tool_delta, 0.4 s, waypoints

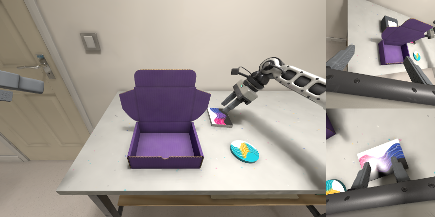R 281 318 462, -48 87 13, 26 0 97, 46. L -258 101 194, 41 61 68, 91 -30 -28, 110. Base. Head -11 36. Camera 390, 0 58 81, 100 0 0

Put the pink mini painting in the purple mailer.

R501500499499500503500 L500500500 B499500500 E500500
